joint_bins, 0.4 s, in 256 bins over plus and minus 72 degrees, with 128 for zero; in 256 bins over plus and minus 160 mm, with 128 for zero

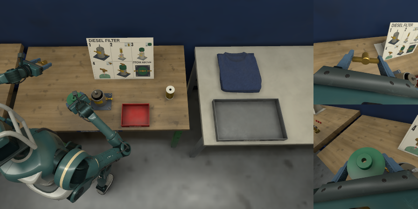R joints 38 20 -46 126 -130 75 2, 389 61 185, 29 75 -59, 94 -35 1, 92. L joints 96 78 -85 132 -129 66 63, 493 293 288, 82 0 -57, 0 -100 0, 68. Torso joints 400. Base. Camera 105 -597 1405, 34 15 -93, 41 -91 0

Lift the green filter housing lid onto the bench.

110 131 115 124 114 110 118 190 128 128 128 128 128 128 128 135 128 128 128 128
